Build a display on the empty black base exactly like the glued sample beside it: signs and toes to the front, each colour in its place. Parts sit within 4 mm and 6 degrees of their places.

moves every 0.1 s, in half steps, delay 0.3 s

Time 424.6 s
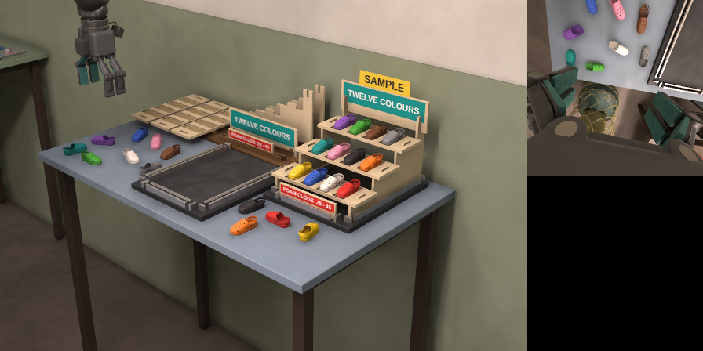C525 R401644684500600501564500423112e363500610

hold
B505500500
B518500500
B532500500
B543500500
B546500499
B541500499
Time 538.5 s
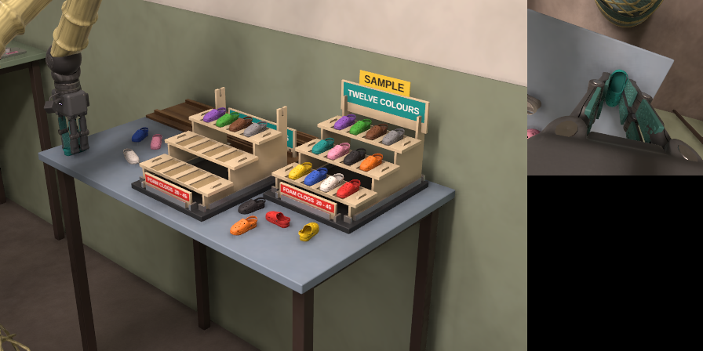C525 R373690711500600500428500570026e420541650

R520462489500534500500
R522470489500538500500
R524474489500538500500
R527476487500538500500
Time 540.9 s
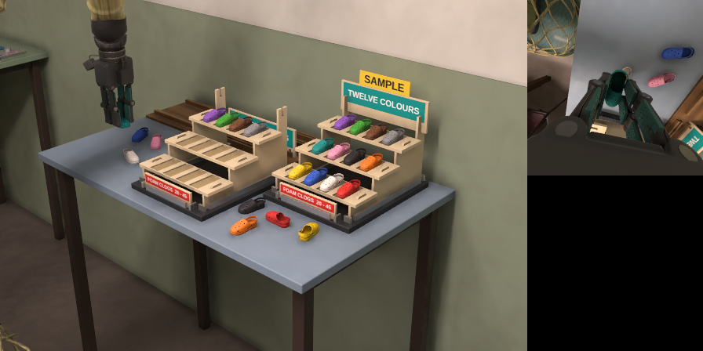C525 R408665693500600501570499571026e412512619

R533492483500538500500
R533492483500538498500
R533492483500538498500
R533492483500538500500
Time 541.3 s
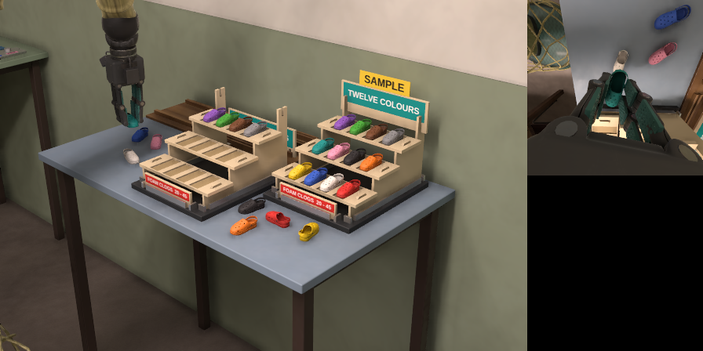C525 R416663689500600501588500548026e411510616

R535492483500538500500
R535492483500538500500
R533492483500538500500
R531494483500538500500e496494494
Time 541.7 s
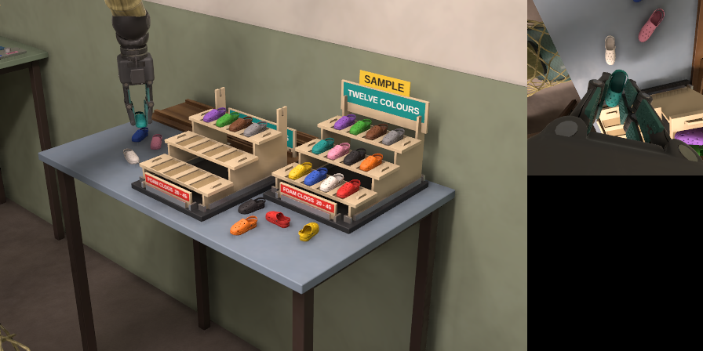C525 R423661685500600501598500521026e408508614

R533494483498538500500e496496496
R535494481498538498500
R533494483500538498500
R531492483500538500500
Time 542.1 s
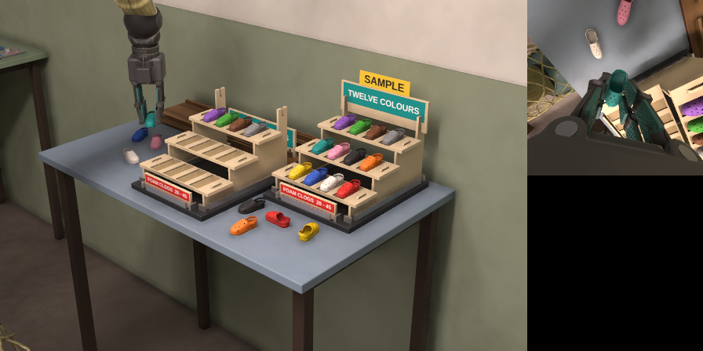C525 R430660681500600501600500492026e407506613

R533494483500538500500
R535496483500538500500
R535496483500538500500
R533498483500536500500
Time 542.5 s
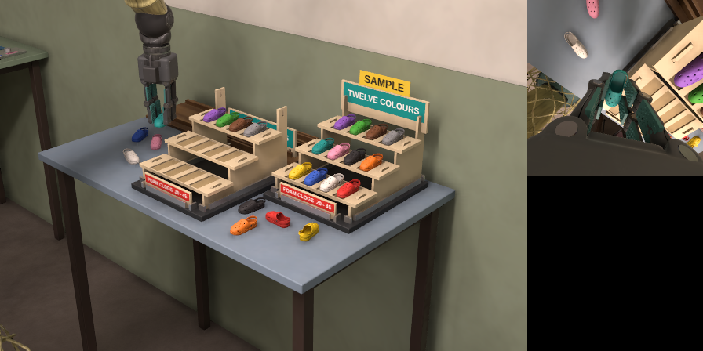C525 R436659678500600501595500468026e405505612

R537500479500536500500
R543504478500532498500
R537520481500520498500
R527534485498508500500
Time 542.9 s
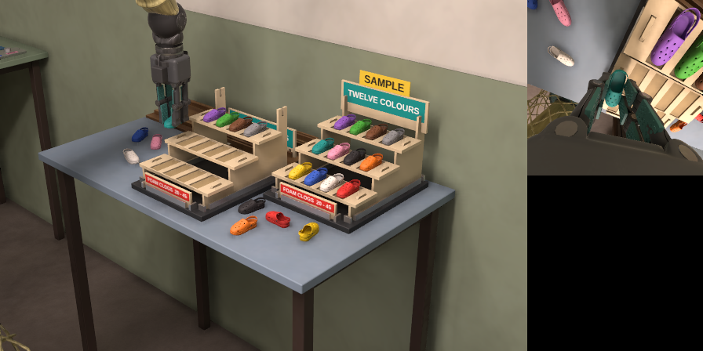C525 R445658674500600501580501440026e404505613

R514530493
R504516496
R498504500
hold
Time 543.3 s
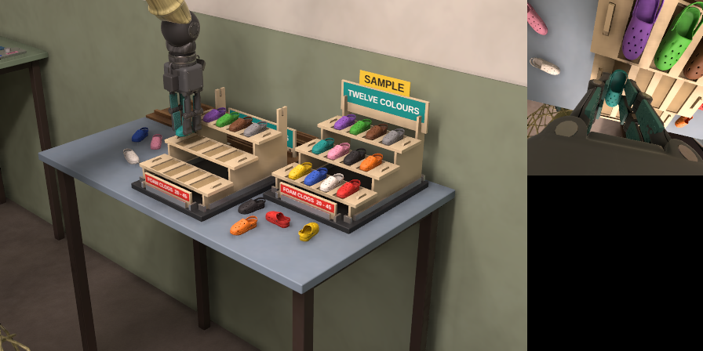C525 R452663670500600500571500430026e408507614

hold
hold
hold
hold
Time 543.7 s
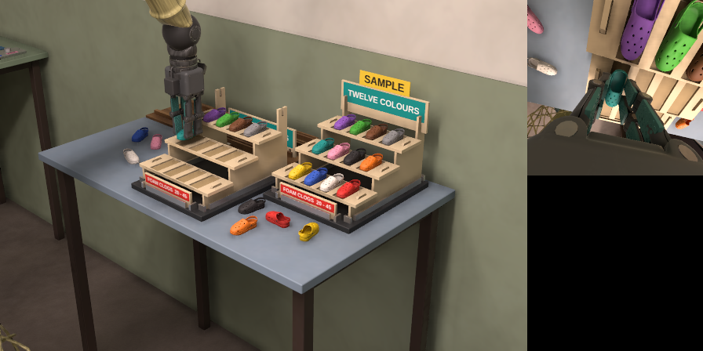C525 R452664670500600500571500430026e409509615

R502504502502502500500
R506512504
R506514504
R504514504
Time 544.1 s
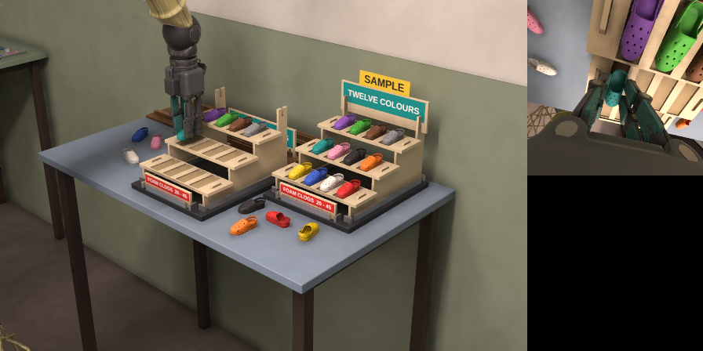C525 R452664670500600500571500430026e409508615

R500512502
R500510500500500500507
hold
hold
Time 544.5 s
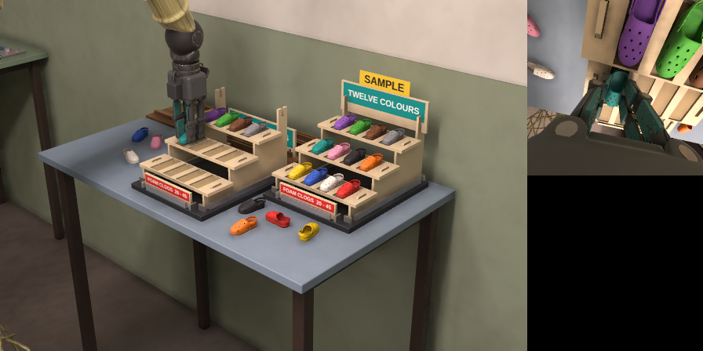C525 R454667671500600501571501429026e411510617

R498500502
hold
hold
hold
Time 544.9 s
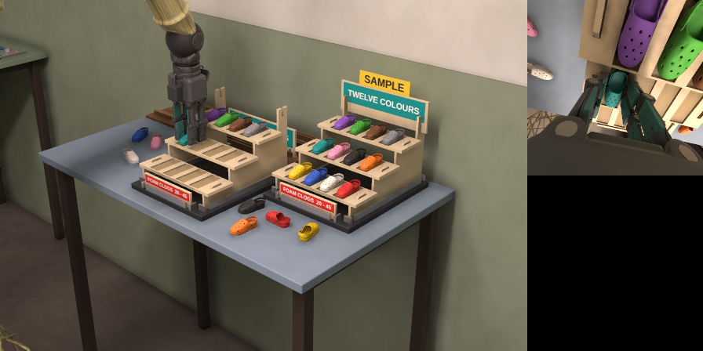C525 R454668671500600501571501429033e411511617

R500486500
R496470500
R480452507500492500500
R459446516500484500506
R433462531498476500500
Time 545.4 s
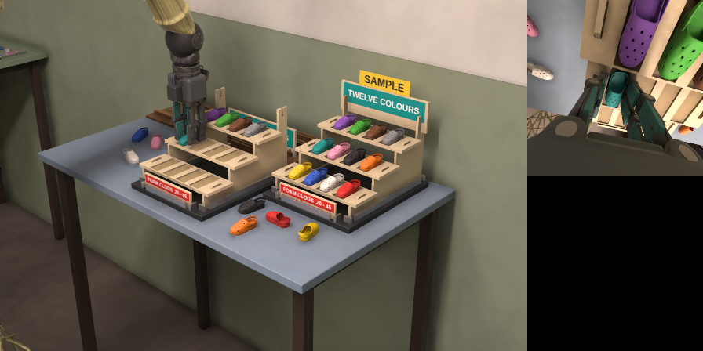C525 R454668671500600501571501429033e411511617

R414490547498468500513
R414514561500464500500
R423526571500464500504
R437534580500466500500e502528558
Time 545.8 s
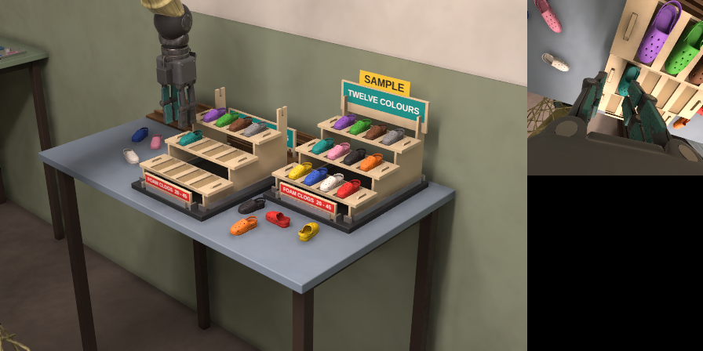C525 R445658674500600501578500437039e403505614

R449536588500466502500e514536561
R464540595500464502500e519546565
R480544599502464500500
R492546598502466500500
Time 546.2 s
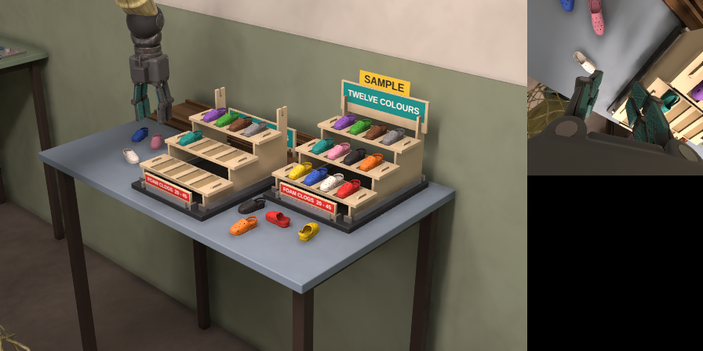C525 R429662689501600500592499460050e399507625

R500548590502468500500
R505550566502480500500
R506548540502492500500
R503532516
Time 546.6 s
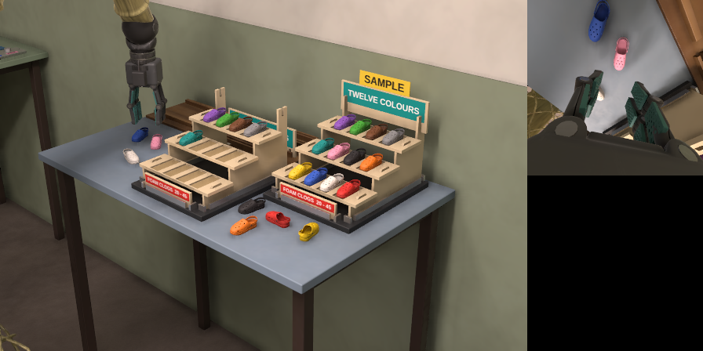C525 R424670707501600500598499482050e403518640

R502516504
hold
hold
hold
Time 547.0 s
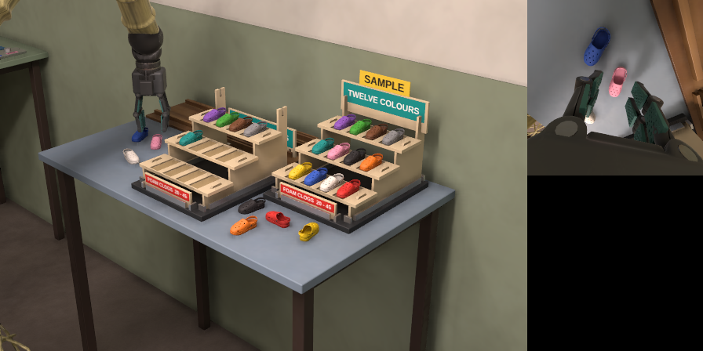C525 R424681720500600500600500495050e407528649

R504510498500498500500
R508520496
R506534496
R502542498
